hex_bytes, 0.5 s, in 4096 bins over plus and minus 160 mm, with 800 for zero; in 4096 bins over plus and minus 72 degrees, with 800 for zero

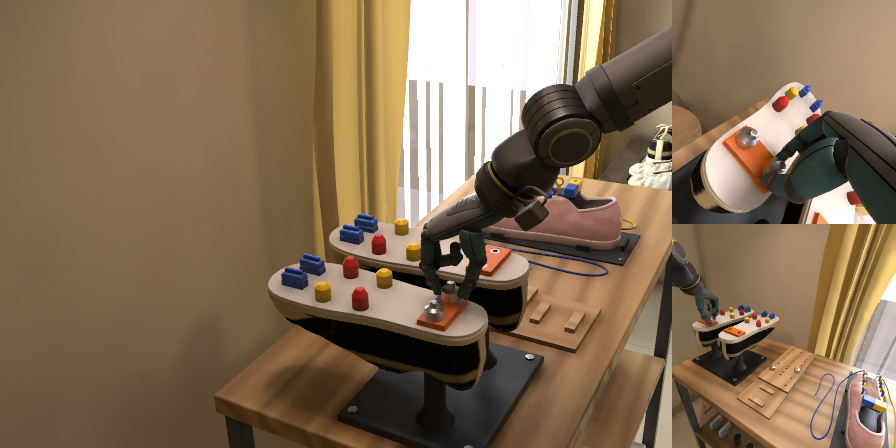R 103 431 750, 1 100 -2, -91 2 41, 7, tips 14 27 104, 12 55 105, 6 38 53. Base. Camera 612, -2 42 91, 100 6 0

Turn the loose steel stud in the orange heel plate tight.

7FC8047F37EF801E69FFF7F17FC8017FF7EF7FE800800800800800800
